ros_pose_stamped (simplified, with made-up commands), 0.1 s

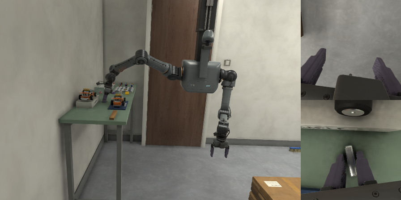R 128 -833 867, 7 -25 -97, -96 -28 0, 23. L 450 107 583, 0 0 -100, 0 -100 0, 94. Base. Camera 1813 -384 1325, -97 -3 -25, -4 100 5
right_pose: {position: {x: 0.1281, y: -0.8325, z: 0.8668}, orientation: {x: 0.793, y: -0.595, z: 0.103, w: 0.079}}
right_gripper: {position: 0.0233}
left_pose: {position: {x: 0.4501, y: 0.1075, z: 0.5825}, orientation: {x: 1.000, y: 0.000, z: 0.000, w: 0.000}}
left_gripper: {position: 0.0940}
base: {forward: 0.0000, left: 0.0000, turn_left: 0.000}

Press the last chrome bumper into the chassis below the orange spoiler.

right_pose: {position: {x: 0.1281, y: -0.8325, z: 0.8669}, orientation: {x: 0.793, y: -0.595, z: 0.104, w: 0.080}}
right_gripper: {position: 0.0003}
left_pose: {position: {x: 0.4502, y: 0.1074, z: 0.5825}, orientation: {x: 1.000, y: 0.000, z: 0.000, w: 0.000}}
